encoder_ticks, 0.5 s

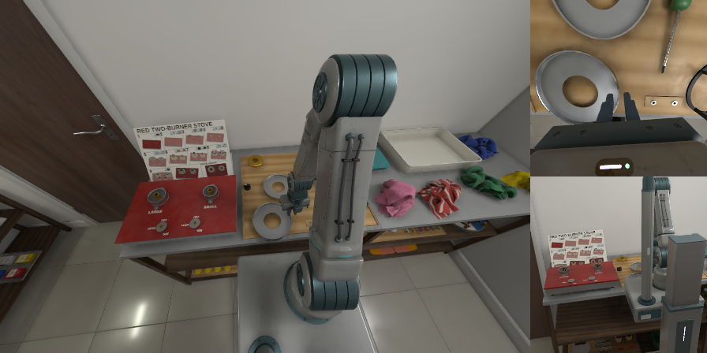R joints 4 26 3 145 -6 9 -3, 351 -4 66, 0 1 -100, 13 -99 -1, 18. Torso joints 554. Base. Camera -1 143 759, 63 -6 -78, -9 -100 0
2091,2343,2081,3700,1983,2152,2012,18,554,0,0,2048

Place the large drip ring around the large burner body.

2082,2364,2072,3698,1981,2132,2016,18,554,0,0,2048
